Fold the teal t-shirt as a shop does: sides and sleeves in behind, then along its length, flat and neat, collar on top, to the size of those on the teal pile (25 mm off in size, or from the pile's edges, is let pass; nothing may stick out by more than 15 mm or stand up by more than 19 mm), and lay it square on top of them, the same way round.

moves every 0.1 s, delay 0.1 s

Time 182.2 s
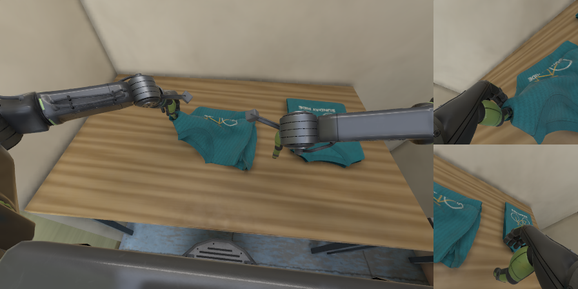C555 R550619329500600500551500586057t515511625i521583626m504583625r487584621l472586609e608549288 L459625367501600503491503400001t517457623i521438625m504444627r488448621l472446609e392563300 E506554

L476523484500496500500
L477523484500496500500
L479524485500497500500
L481524487500497501500
L483525488500497501500
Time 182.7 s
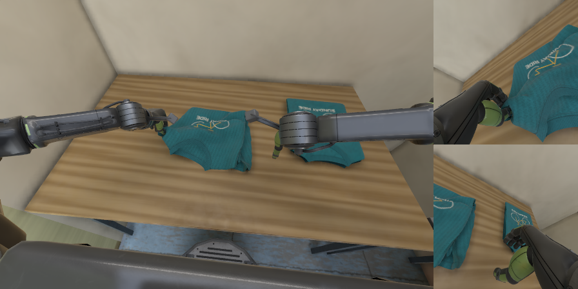C555 R550619330500600500551500586057t515511625i521583626m504583625r487584621l472586609e608549288 L446638360501600503497503400001t517457623i521438625m504444627r488448621l472446609e385568292 E506554

L486526490500496500500m501518491
L489524492500496500500
L492520494500497500500e500504499
L495514496500498500500e502504501
L498508498500498500500e502504501
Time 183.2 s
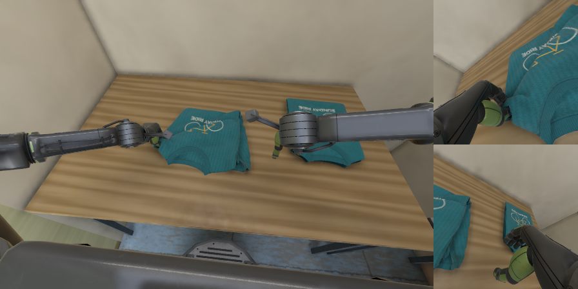C555 R550619330500600500551500586057t515511625i521583626m504583625r487584621l472586609e608549288 L441650357500600503502503400001t517457623i521438625m506443627r488448621l472446609e384572289 E506554

L499504498
hold
hold
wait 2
Lt504463477m499518491
R499500499500499500500 Lt502477487i500512496m499508495r499493501l499493501
